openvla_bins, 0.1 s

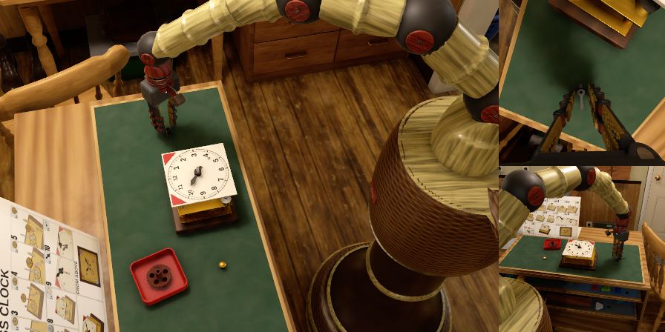R -232 -119 1493, -3 57 82, -71 56 -42, 30. Base. Camera 1220, 3 -57 -82

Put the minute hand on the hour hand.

127 130 131 128 128 128 22 128 128 128
